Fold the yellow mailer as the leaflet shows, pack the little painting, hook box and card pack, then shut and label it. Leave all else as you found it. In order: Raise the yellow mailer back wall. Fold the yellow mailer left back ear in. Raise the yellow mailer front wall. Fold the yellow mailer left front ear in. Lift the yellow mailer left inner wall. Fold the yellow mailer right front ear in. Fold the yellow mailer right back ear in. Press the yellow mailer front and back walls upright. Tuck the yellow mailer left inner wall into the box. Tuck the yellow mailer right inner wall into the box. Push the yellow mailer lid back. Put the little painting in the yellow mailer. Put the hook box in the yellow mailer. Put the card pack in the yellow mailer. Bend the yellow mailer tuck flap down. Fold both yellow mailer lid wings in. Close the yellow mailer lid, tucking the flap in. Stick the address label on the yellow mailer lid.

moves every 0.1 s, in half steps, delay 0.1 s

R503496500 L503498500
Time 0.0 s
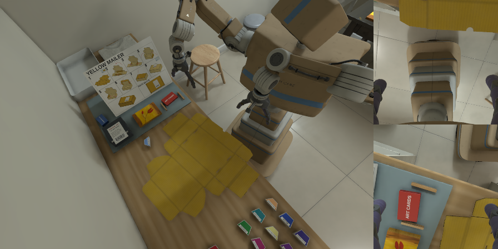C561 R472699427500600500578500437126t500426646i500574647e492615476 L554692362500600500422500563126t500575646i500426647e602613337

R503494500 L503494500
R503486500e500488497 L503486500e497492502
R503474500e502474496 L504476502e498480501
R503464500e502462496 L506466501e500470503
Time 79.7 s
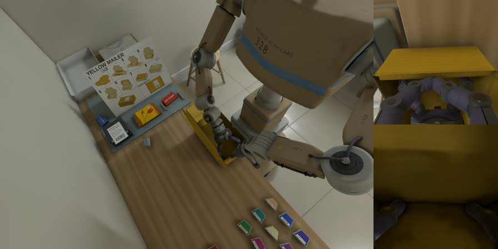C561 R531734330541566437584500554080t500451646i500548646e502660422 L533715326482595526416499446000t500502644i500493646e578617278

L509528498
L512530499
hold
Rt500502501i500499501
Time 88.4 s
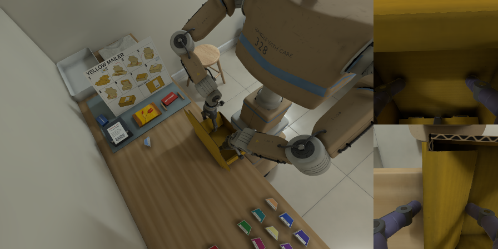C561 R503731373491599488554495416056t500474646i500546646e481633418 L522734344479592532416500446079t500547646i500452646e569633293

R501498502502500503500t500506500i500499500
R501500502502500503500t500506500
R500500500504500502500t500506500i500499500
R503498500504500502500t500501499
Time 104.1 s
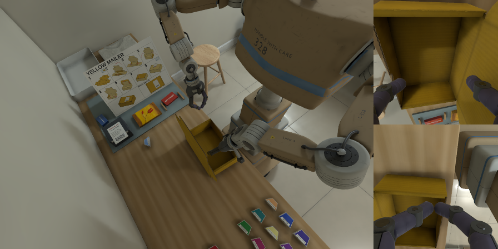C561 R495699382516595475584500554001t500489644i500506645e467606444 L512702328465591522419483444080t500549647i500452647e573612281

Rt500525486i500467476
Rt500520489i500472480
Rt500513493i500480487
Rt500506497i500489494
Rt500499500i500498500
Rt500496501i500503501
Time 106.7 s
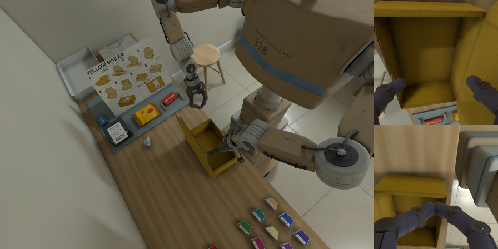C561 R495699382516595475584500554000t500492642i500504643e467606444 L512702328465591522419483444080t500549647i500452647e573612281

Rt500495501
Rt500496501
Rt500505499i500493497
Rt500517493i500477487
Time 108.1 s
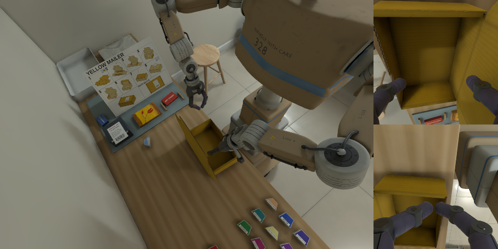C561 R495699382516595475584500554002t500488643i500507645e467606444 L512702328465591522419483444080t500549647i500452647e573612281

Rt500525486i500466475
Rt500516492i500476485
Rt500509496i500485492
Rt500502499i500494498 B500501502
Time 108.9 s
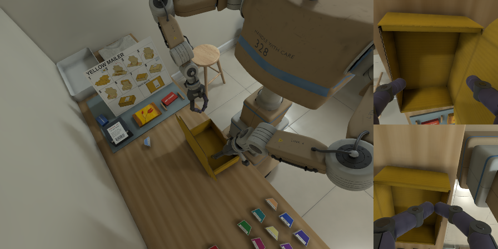C561 R496699374518595475581500559000t500489643i500506645e465606437 L517702322464591519423482439080t500549647i500452647e579612279

Rt500517492i500476485 B502517559
Rt500525486i500466475 B503516555
Rt500520489i500473481 B502512541
Rt500512493i500481488 B501507522
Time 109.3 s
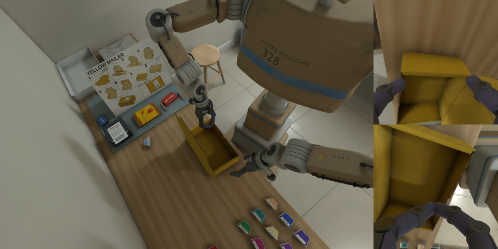C561 R506699353522595479570500572000t500493643i500503644e464606411 L534702305461591514434483427080t500549647i500452647e602612273

Rt500505497i500490495
Rt500498500i500499500
Rt500496501i500504502
hold
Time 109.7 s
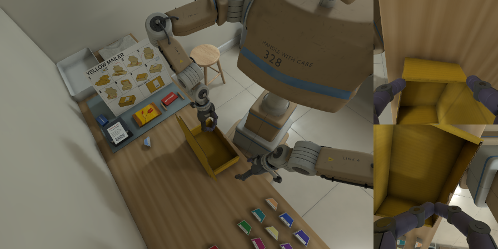C561 R507699351522595479568500573000t500490643i500504644e464606405 L537702303461591512436482426080t500549647i500452647e608612273

Ri500503501
Rt500511495i500485491
Rt500521489i500471480
Rt500524486i500467475
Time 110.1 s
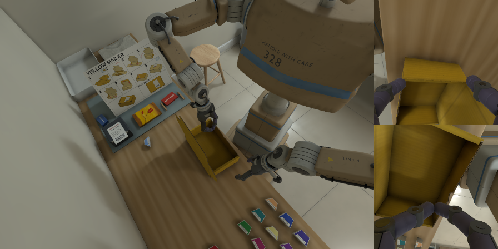C561 R507699351522595479568500573000t500491643i500503644e464606405 L537702303461591513436483426080t500549647i500452647e608612273

Rt500516492i500477485
Rt500509496i500485492
Rt500502499i500494498
Rt500495501i500504502
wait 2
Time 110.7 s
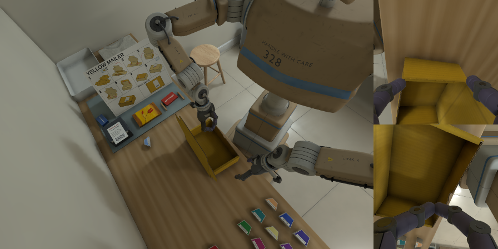C561 R507699351522595479568500573000t500491643i500504644e464606405 L537702303461591513435483426080t500549647i500452647e607612273

Rt500504499i500495498
Rt500516493i500479487
Rt500525487i500466476
Rt500521489i500471480
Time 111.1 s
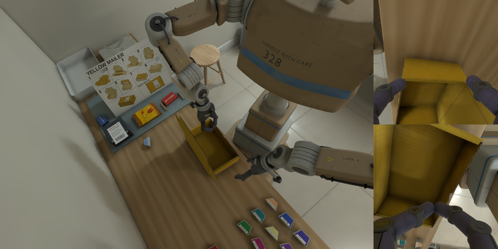C561 R507699351522595479568500573000t500491643i500504644e464606405 L537702303461591513435483426080t500549647i500452647e607612273

Rt500513493i500480488
Rt500506497i500488494
Rt500499499i500498499
Rt500495501i500504502
hold
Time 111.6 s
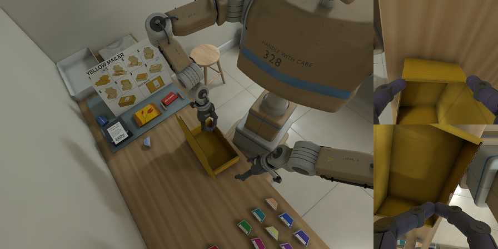C561 R507699351522595479568500573000t500491643i500504644e464606405 L537702303461591513435483426080t500549647i500452647e607612273

hold
Rt500510496i500487493
Rt500521489i500472481
Rt500525486i500466475
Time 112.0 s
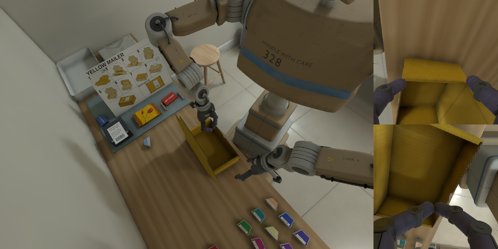C561 R507699351522595479568500573000t500491642i500504644e464606405 L537702303461591513435483426080t500549647i500452647e607612273

Rt500517491i500475484
Rt500510495i500484491
Rt500503499i500493497
Rt500496502i500502502
R501498504500502500500t500495502i500504502 L508494501503498500500
R490502526506510498500t500482505i500519506 L539482492514482502500
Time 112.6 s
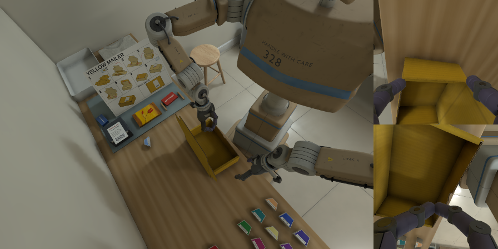C561 R507699351522595479568500573000t500491644i500505645e464606405 L537702303461591513436483425080t500549647i500452647e607612273

R477508548513520495500t500458506i500545507 L573470483527466502500
R471510558516526495500t500448502i500561502 L591462480537458502500
R467510559518528496500t500457498i500551497 L591462480538458500500
R463510554516530498500t500473495i500529494 L585464482537460502500
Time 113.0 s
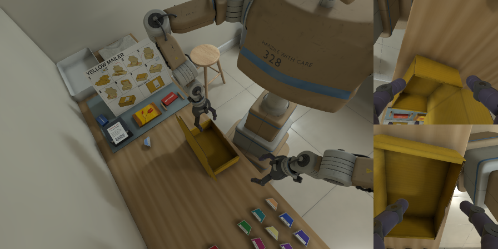C561 R500701362522596486580490559102t500440649i500559651e461607414 L554695299455586522460502408080t500549647i500452647e633611265

R458512550513530497500t500488497 L582466482537460499500
R454512548514532499500i500503498 L582466482539460498500
R452510545514532499500t500499500i500500499 L580466483537460499500
R449510542513532500500t500502500e497496525 L580466483537460499500
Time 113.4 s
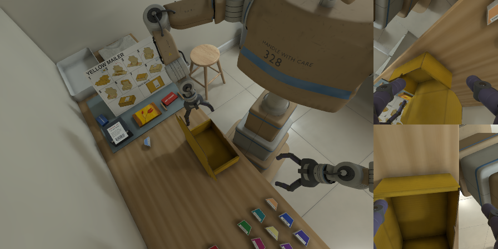C561 R492704371521597490590484540124t500428646i500569647e460608421 L569689296448581529485525404080t500549647i500452647e653611266

R447510539512532503500t500503500 L580466483539460498500
R445508533511532504500 L579468484539460498500
R442510533508532504500 L575470485537464499500
R439510530506532505500t500501500i500499500 L547480492524478499500
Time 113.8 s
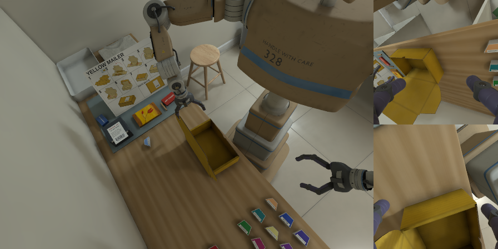C561 R480706379518598494597483516121t500431646i500569647e460607427 L586682292439572533514551415080t500549647i500452647e677609275

R438510528508532507500
R436510525506534508500
R437510524503532508500
R437508524503532508500 L501498502
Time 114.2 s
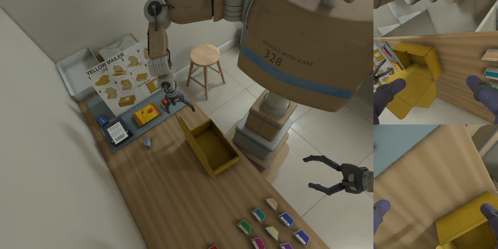C561 R464709385512599494598487488119t500432646i500568647e460608433 L589680291438570535519557420080t500549647i500452647e683608280

R440506521503532508500
R439506520502532509500
R436508519500532510500
R438508518499532511500
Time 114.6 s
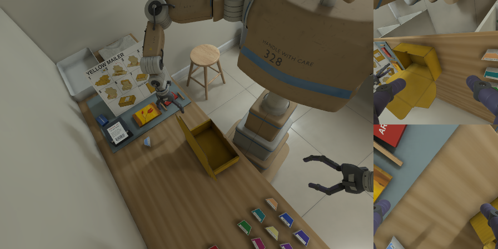C561 R450711389505600494593493465119t500432646i500568647e460609436 L590680291438570535519557420080t500549647i500452647e683608280

R437508516497532510500
R438506515496530511500
R437506516496530511500e500506500
R437506516494530512500e500504500
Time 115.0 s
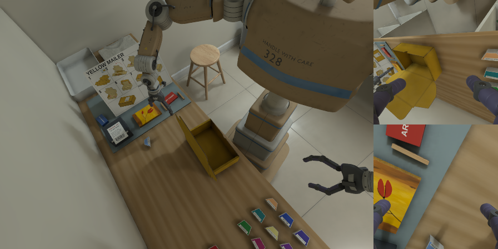C561 R438713392497600491585498447119t500432646i500568647e461611437 L589680291438570535519557420080t500549647i500452647e683608280

R437506516494532512500e502506499
R438508518491532512500
R438508518490530513500
R438508521490530513500
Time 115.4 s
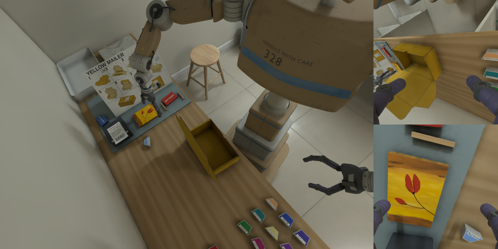C561 R424716395487598488570500428119t500432646i500568647e461612437 L589680291438570535519557420080t500549647i500452647e683608280

R444506519490526510500
R464502513493516508500
R491498505498506504500
hold
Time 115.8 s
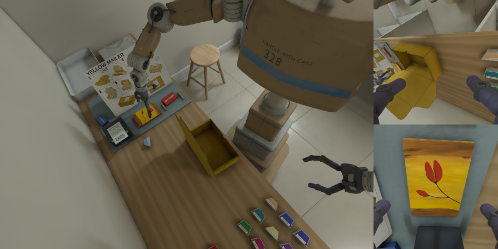C561 R413717398479597485558500418119t500432646i500568647e461615438 L589680291438570535519557420080t500549647i500452647e683608280

hold
R502526499
R503554498
R503562498
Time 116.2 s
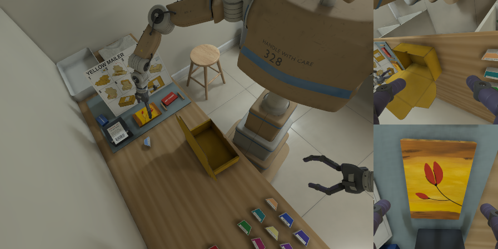C561 R413721398479597486557500418119t500432646i500568647e461617437 L589680291438570535519557420080t500549647i500452647e683608280

R502550499
R501532502498500501500
R501516502
R503506500
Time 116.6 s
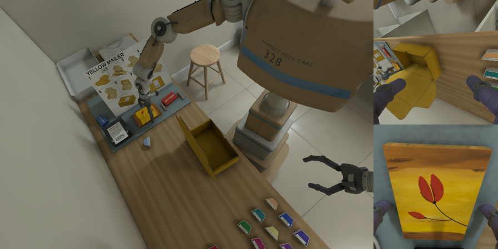C561 R413731398479597485558500418119t500432646i500568647e463625432 L589680291438570535519557420080t500549647i500452647e683608280

hold
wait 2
Rt500505500i500495500
hold
hold
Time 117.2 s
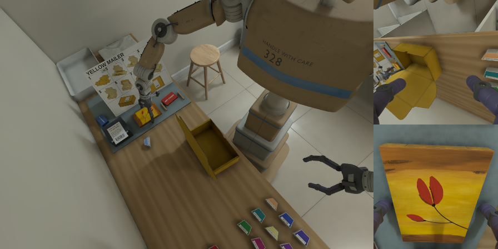C561 R414732397479597485558500418112t500436646i500564647e463626431 L589680291438570535519557420080t500549647i500452647e683608280

Rt500503500i500496500
Ri500496500
Rt500502500i500496500
Rt500503500i500496500
Rt500503500i500495500
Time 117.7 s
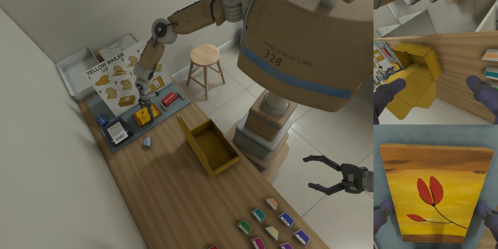C561 R414732397479597485558500418102t500439646i500559647e463626431 L589680291438570535519557420080t500549647i500452647e683608280

Rt500503500
Rt500498500i500500499
Rt500504501i500492501
Rt500511501i500483501
R501496502t500517501i500475500
R501490502i500477500
R501476502t500517500i500475499
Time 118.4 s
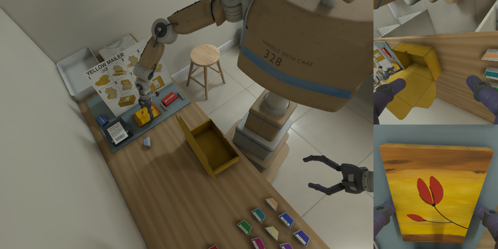C561 R414732397479597485558500418096t500442646i500555647e463626431 L589680291438570535519557420080t500549647i500452647e683608280

R502450503
R504430502
R504446502t500517501
R503478500
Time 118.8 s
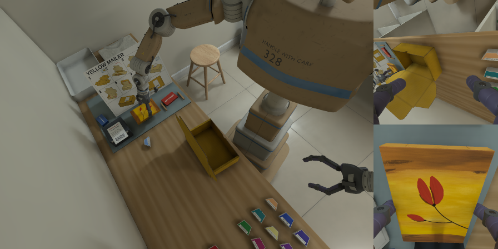C561 R414721398478596485558500418096t500442646i500555647e462619436 L589680291438570535519557420080t500549647i500452647e683608280

hold
hold
R553486499504482495500e497478515
R606478496509462488500
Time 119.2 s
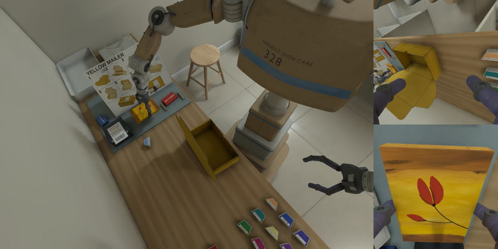C561 R415720397479597485559500419096t500442646i500555647e462618437 L589680291438570535519557420080t500549647i500452647e683608280

R626474498507452487500
R628474499505448486500
R627476500503446488500
R627476497501442489500
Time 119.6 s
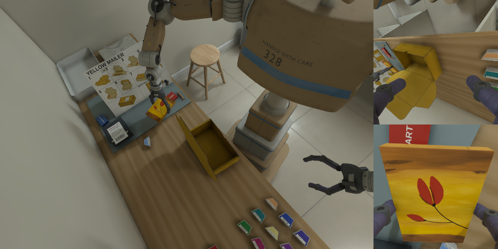C561 R441715397493599485583497445096t500442646i500555647e462612446 L590680291438570535519557420080t500549647i500452647e684609280

R627478490498440491500
R623478482495438494500
R619480468492438496500e495498481
R613484450490442497500e489500453
